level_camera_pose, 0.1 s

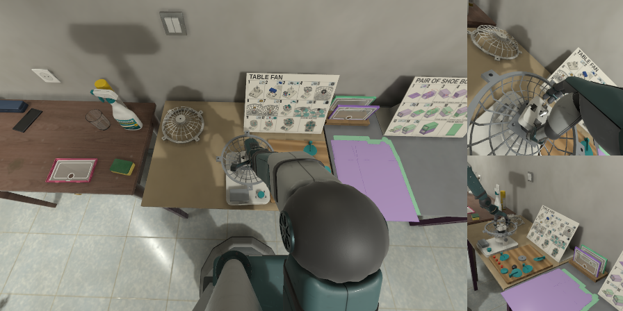R 61 715 330, -4 100 1, -2 -1 100, 71, tips 15 4 125, 21 89 125, 4 90 125. Base. Head 90 65. Camera 884, 0 91 42, 100 0 0
R515679333496600501498499600071t500500500i500500500m500500500 B500500500 E500500

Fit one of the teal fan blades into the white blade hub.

R515675332496600501498499600070t500501500
